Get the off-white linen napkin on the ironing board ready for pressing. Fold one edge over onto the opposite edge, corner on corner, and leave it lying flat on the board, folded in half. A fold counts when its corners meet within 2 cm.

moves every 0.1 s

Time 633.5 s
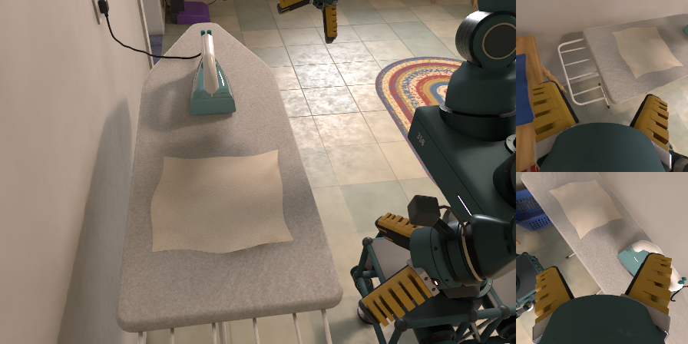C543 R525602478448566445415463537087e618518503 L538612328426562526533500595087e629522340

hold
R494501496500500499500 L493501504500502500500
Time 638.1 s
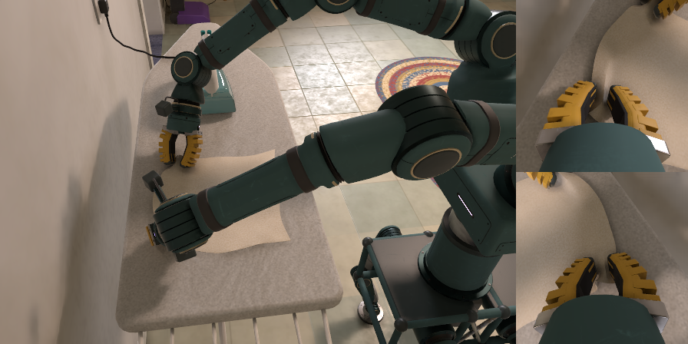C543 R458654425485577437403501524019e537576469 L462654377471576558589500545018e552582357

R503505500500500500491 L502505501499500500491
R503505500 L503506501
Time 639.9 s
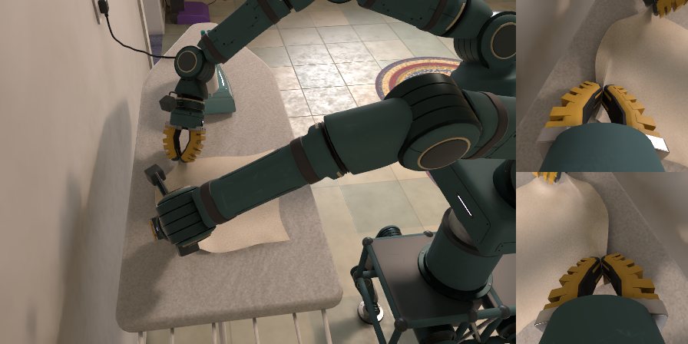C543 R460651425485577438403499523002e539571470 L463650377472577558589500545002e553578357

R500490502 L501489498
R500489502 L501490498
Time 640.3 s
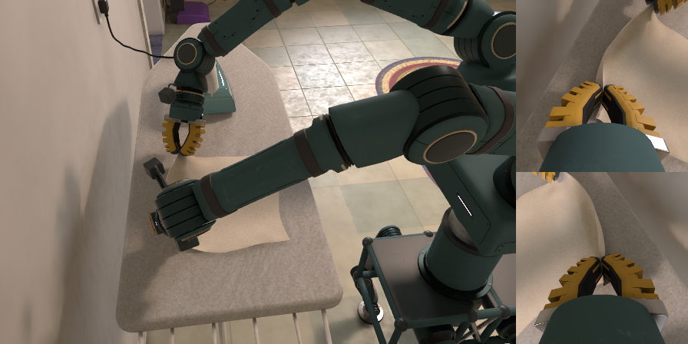C543 R460647425485577438403499523002e540569470 L464647377472577558589500545002e554575356

hold
hold
R500499500
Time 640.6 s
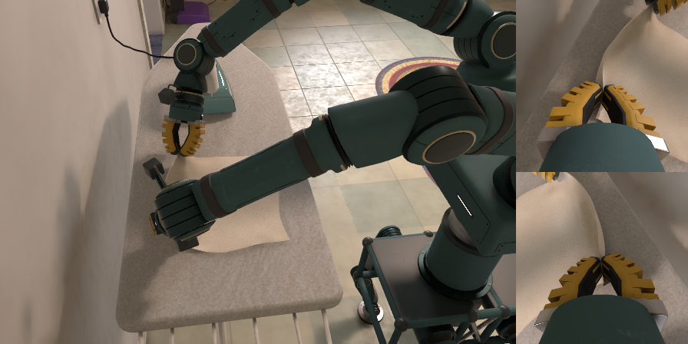C543 R460647425485577438403499523002e540569470 L463647377472577558589500545002e554575357

hold
R500499500 L500499500499501501500
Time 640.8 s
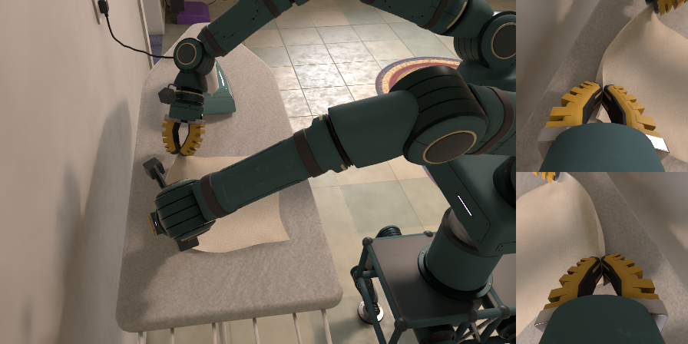C543 R460647425485577438403499523002e540569470 L463647377472577558589500545002e554575357

R503494500501496504500 L503493500498504504500
R507487501502491509500 L507487501497509508500
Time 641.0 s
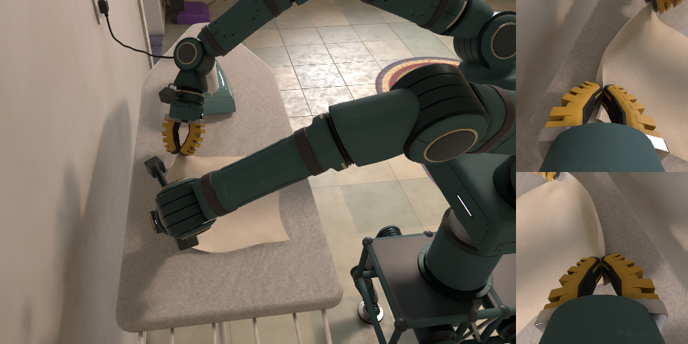C543 R460646425485577438402497520002e540568470 L464646377471577557591503542002e555574356

R510484501502488511500 L510485501496512511500
R511485501502487512500 L511485502495513512500
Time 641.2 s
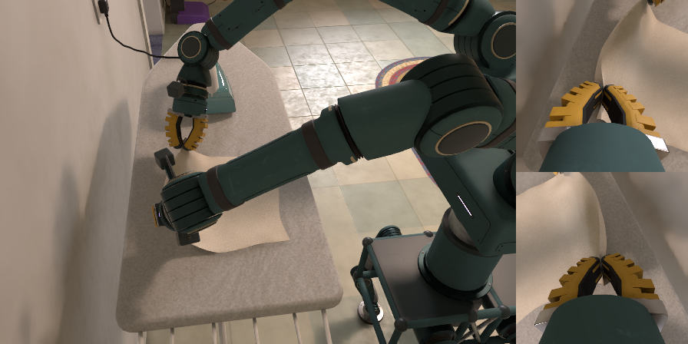C543 R462643425484576438401489512002e542564472 L466643377470576558593511534002e557570355

R512487502502487513500 L512487502495513512500
R513489502502487512500 L514489502495513511500
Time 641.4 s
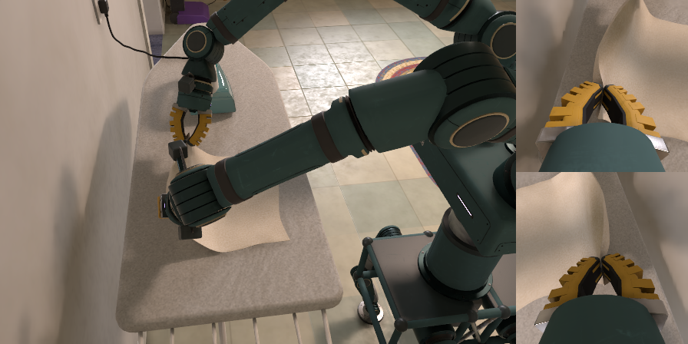C543 R465640426482576437402479502002e544560475 L468640378469576558595521524002e560565353

R515490502502487512500 L516491501495513511500
R515492501502487512500 L516492501495513511500
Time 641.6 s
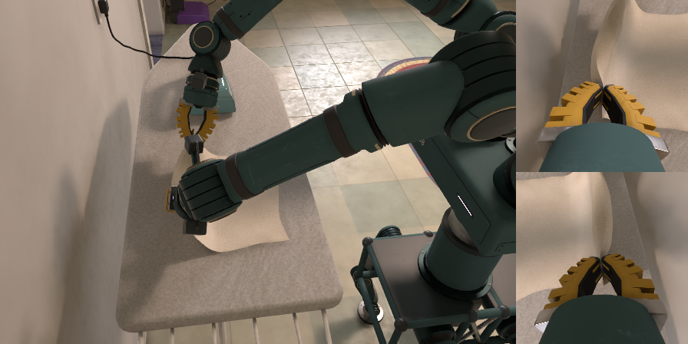C543 R468637426482575436405470492002e546557478 L472638378468575558594530514002e562561351

R516494503502487512500 L516494502495513511500
R517496503502487512500 L517496502495513512500
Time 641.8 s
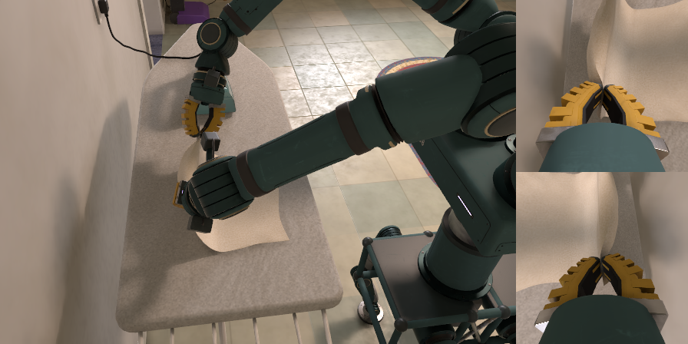C543 R472636427481574436409461482002e548554481 L475636379467575558592538503002e565558348

R517497503502487512500 L518498501496513512500
R518499502502487512500 L518499501496513511500
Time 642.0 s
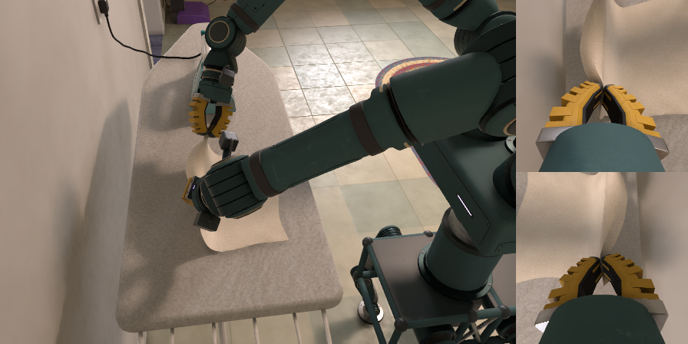C543 R475635427480573435416453473002e550552484 L479636379466573559588547493002e568556345

R518501503502487512500 L518501502495513511500
R519502504502487513500 L519503502495513512500
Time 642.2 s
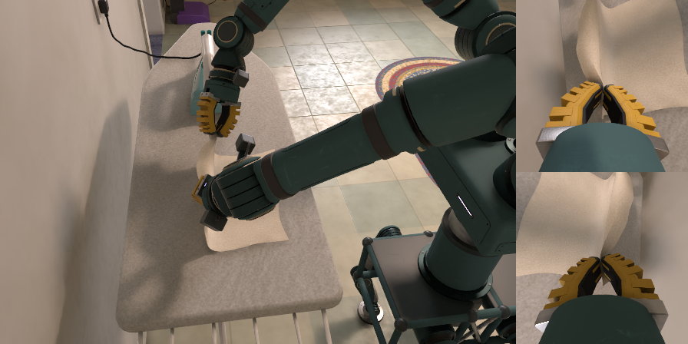C543 R479636428480573434423447464002e552551488 L483636379465573559583553483002e571554343

R519504503502487513500 L520504502495513512500
R519505503502487512500 L520505501495513511500
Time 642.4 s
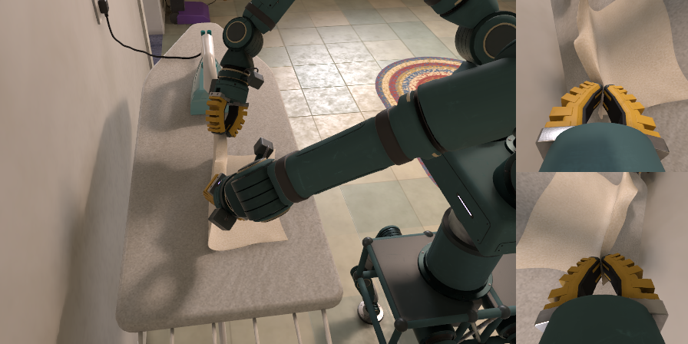C543 R483636429479572434431441458002e554550492 L486636380465572560577559475002e574553339

R519507503502487512500 L519506501496513511500
R519508503502487512500 L520508502496513511500
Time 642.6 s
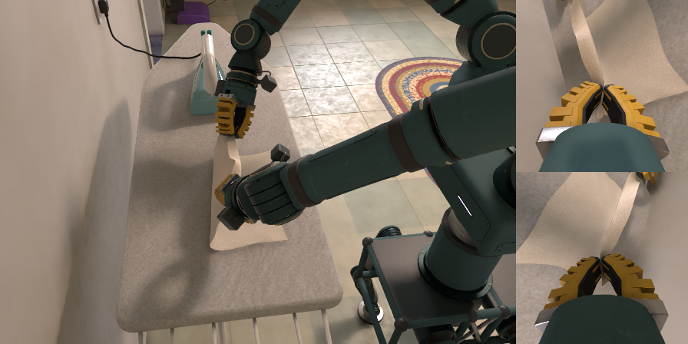C543 R488638429479571432444435449002e555550496 L492638380464571561567565464002e576553336

R519509503502487512500 L520510502495513512500
R519511504502488512500 L519511501495513512500
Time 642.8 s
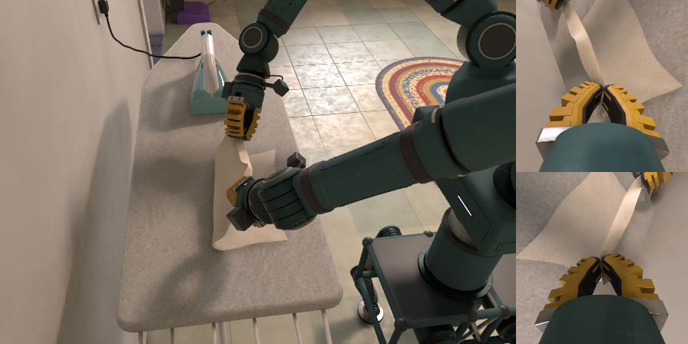C543 R492640430479570432455431443002e556552500 L496640381464570562557569455002e578554332

R519513504502487512500 L519513501495513512500
R518513503502487512500 L519514501496513511500
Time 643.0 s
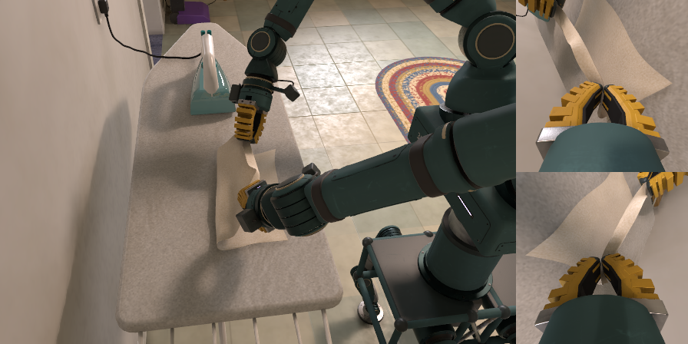C543 R496642431479569431467428438002e556554505 L500643381464569562545572447002e580556328

R518515504502487512500 L519515501496513511500
R518516504502488512500 L518515501495512511500
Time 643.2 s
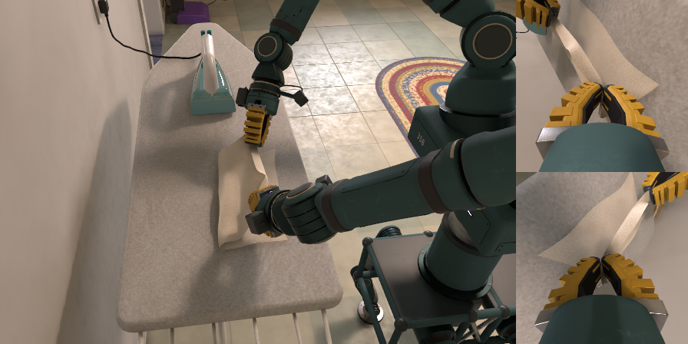C543 R500646432480568430480427435003e557557509 L505646381464568564534573441002e582559324

R515514503502489511500 L515514501496511510500
R512511502501491509500 L512512500497509508500
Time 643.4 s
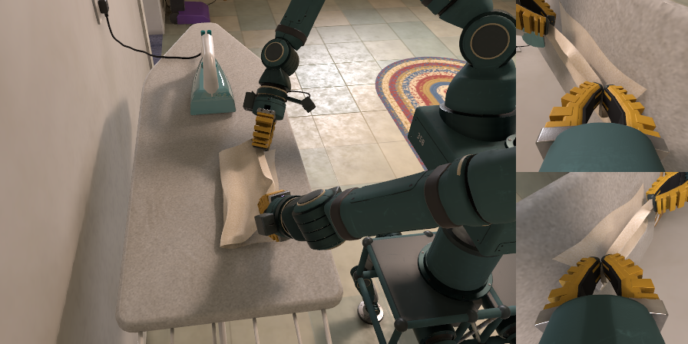C543 R503648432480568429490427433003e557560513 L507648382464568564525573437002e583562321

R506507501500494505500 L507508499498505505500
L502502500499502502500
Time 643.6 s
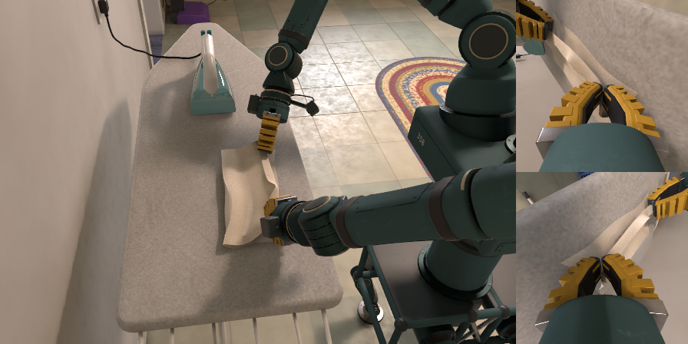C543 R505650433480567428499427432002e557562515 L510651381464567565517573434002e584563319

R500500500
hold
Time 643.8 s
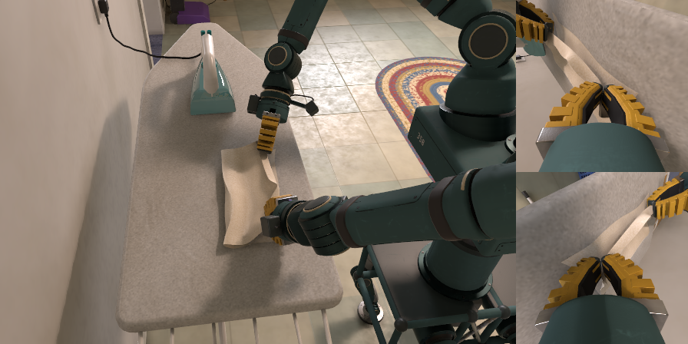C543 R505651433481567428499426432002e557562515 L510651382464567565516573434002e584563319

hold
R500499500500500500524 L500499500500500500525
R500498500 L500498500
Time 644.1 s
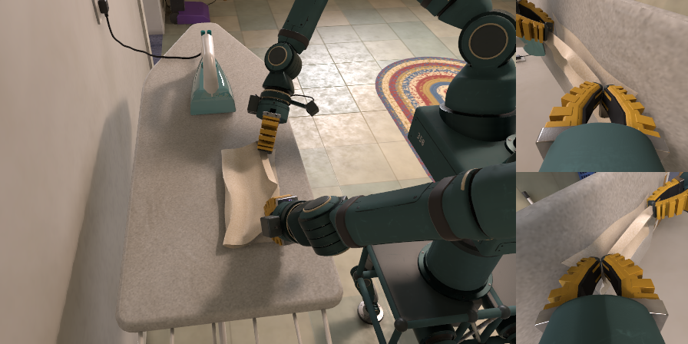C543 R505650433481567428499426432002e557562515 L510651382464567565516573434002e584563319

R500497500 L500497500
R500497500 L500497500
